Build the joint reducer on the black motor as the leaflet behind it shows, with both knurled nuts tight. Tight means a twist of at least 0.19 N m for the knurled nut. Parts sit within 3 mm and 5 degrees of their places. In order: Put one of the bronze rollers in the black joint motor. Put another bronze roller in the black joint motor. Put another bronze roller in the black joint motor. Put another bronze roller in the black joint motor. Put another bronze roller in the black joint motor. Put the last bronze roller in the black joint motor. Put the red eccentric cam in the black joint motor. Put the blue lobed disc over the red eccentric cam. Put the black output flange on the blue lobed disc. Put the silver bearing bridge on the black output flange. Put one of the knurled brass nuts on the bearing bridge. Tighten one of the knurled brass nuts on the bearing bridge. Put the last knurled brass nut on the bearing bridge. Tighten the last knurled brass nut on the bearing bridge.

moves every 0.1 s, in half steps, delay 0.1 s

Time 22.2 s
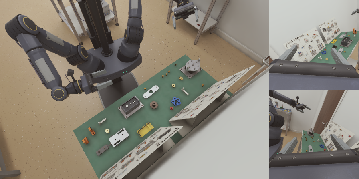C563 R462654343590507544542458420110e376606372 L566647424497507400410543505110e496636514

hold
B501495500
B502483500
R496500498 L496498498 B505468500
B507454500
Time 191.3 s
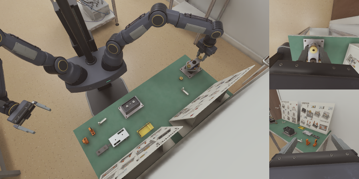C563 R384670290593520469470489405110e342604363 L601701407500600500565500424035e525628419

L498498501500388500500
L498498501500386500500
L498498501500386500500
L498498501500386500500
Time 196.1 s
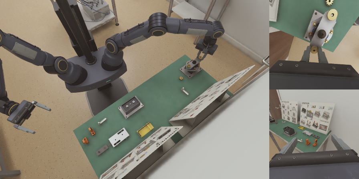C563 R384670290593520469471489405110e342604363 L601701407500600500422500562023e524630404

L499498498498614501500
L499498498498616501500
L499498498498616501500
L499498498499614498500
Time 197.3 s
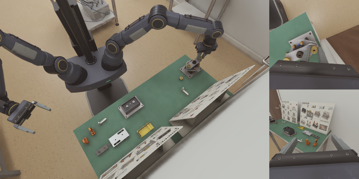C563 R384670290593520469471489405110e342604363 L601701407500600500600500505023e524628415

L499496498500614500500
L499496498498614501500
L499496498498616501500
L499496498498616501500
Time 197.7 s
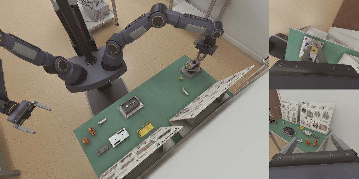C563 R384670290593520469471489405110e342604363 L601701407500600500573501432023e525628418

L499496498499610498500
L499496498499568498500
L499496498500528500500
hold
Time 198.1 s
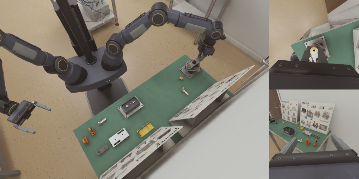C563 R384670290593520469471489405110e342604363 L601701407500600500520500402023e525628421

hold
L499496498499500498512
hold
hold
hold
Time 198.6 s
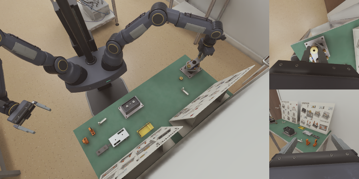C563 R384670290593520469470489405110e342604363 L601701407500600500520500402023e525628421

hold
hold
L497498503500494500500
L497498503500456500500
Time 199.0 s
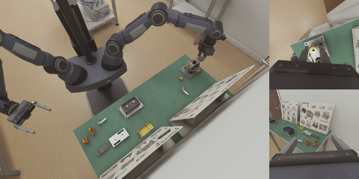C563 R384670290593520469470489405110e342604363 L601701406500600500520500402035e525628421

L498498501498414501500
L498498501498392501500
L498500501500386500500
L497498500500386500500
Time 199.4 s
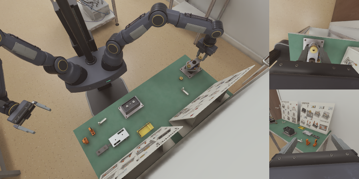C563 R384670290593520469470489405110e342604363 L601701407500600499572500430035e525628419

L497498500500386500500e498502476
L498498501500386500500
L498498501500386500500
L498498504500386500500
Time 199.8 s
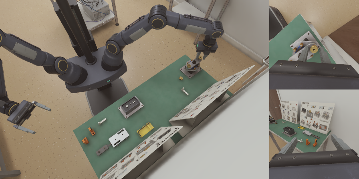C563 R384670290593520469470489405110e342604363 L601701406500600500600500504035e524628415

L498498501500386500500
L498498501500386500500
L497498500498388501500
L498498501498388501500
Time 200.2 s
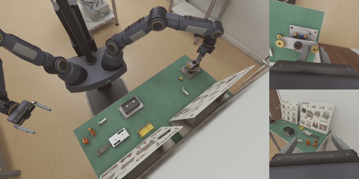C563 R384670290593520469470489405110e342604363 L601701406500600500566500575035e524628412

L498498501500386500500
L498498501500386500500
L498498501500388500500
L498498501500388500500
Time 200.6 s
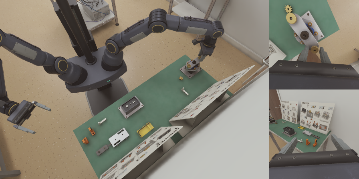C563 R384670290593520469470489405110e342604363 L601701406500600500491500600035e524628409

L498498501500388500500
L498498501500386500500
L498498501500386500500e501508476
L498498501500386500500
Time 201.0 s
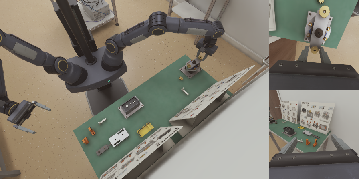C563 R384670290593520469470489405110e342604363 L601701407500600500422500562035e524629406

L498500501500388500500
L498500501500388500500
L498498501500386500500
L498498501500388500500
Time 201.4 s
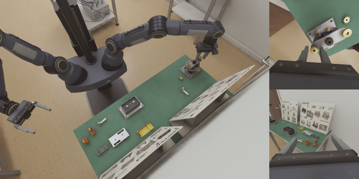C563 R384670290593520469470489405110e342604363 L601701406500600500401500487035e524631401

L498498501500386500500
L498498501500390500500
L497498503502388499500e500510477
L498498501502386499500
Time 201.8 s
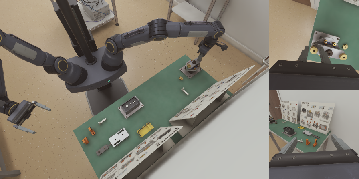C563 R384670290593520469470489405110e342604363 L601701406499600500442500419035e524633398

L497498500500394500500
L498498501500432500500
L498498501500474500500
L498498501
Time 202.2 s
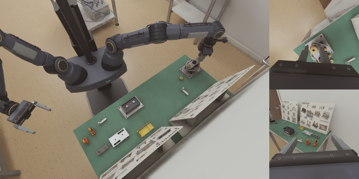C563 R384670290593520469470489405110e342604363 L601701406500600500498500400035e524635395

L498498501500500500465
hold
L498498501
hold
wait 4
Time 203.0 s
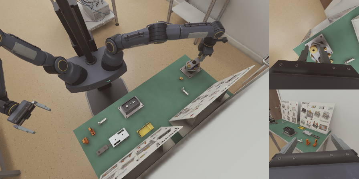C563 R384670290593520469470489405110e342604363 L601701406499600500499500400035e524635395

hold
hold
L499498498499508498500
L499498498499546498500
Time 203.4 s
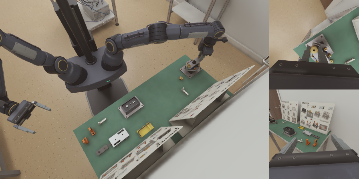C563 R384670290593520469471489405110e342604363 L601701407499600501499501400023e524635395

L499498498499586498500
L499498498498610501500
L499498498498616501500
L499498498497614500500e499492514
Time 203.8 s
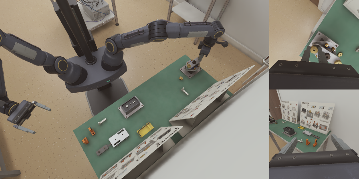C563 R384670290593520469471489405110e342604363 L601701407500600501451500413023e524633397

L499498498497612500500
L499498498497616500500
L499498498498616501500
L499498498498616501500
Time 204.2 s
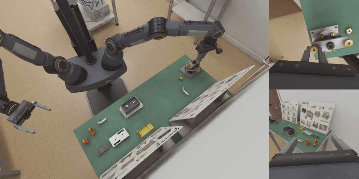C563 R384670290593520469471489405110e342604363 L601701407500600500403500475023e524631400

L499498498500616500500
L499498498498616501500
L499498498498614501500
L499498498498616501500
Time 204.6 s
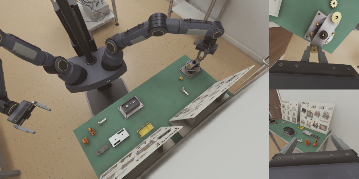C563 R384670290593520469471489405110e342604363 L601701407500600501415500553023e523630404

L499498498499616498500
L499498498499614498500
L499498498498614501500
L499498498498614501500e502500512
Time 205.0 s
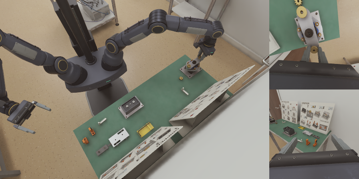C563 R384670290593520469471489405110e342604363 L601701407500600500481500598023e523628408

L499498498499614498500
L499498498499616498500
L499498498497616500500
L499498498498616501500
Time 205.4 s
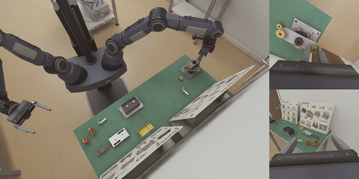C563 R384670290593520469471489405110e342604363 L601701407500600500557500582023e524628411

L499498498500616500500
L499498498500616500500
L499498498498616501500
L499498498498614501500
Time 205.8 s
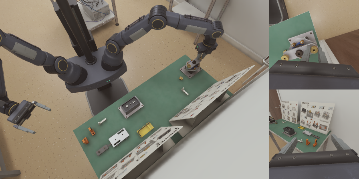C563 R384670290593520469471489405110e342604363 L601701407500600501599500514023e524628415

L499498498498616501500
L499496498498616501500
L499496498498612501500
L499496498499616498500
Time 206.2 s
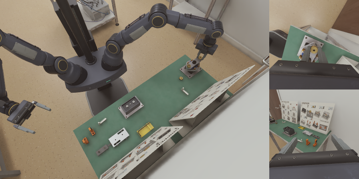C563 R384670290593520469471489405110e342604363 L601701407500600500579501439023e525628418

L499496498499608498500
L499496498499568498500
L499496498498528501500
hold
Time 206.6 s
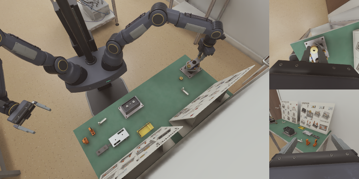C563 R384670290593520469471489405110e342604363 L601701407500600501522501402023e525628421

hold
L499496498499500498512
hold
hold
hold
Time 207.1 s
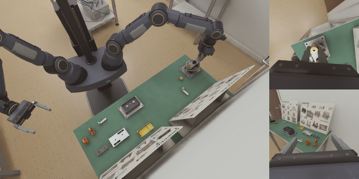C563 R384670290593520469470489405110e342604363 L601701407499600500519501402023e525628421

hold
hold
L497498503500492500500
L497500503500454500500
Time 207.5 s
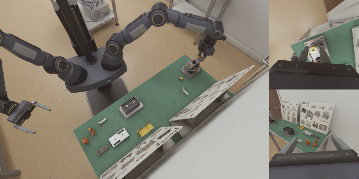C563 R384670290593520469470489405110e342604363 L601701406500600500519500402035e525628421

L498500501500414500500
L498498501500392500500
L498498501500386500500
L498498501500388500500e497498477
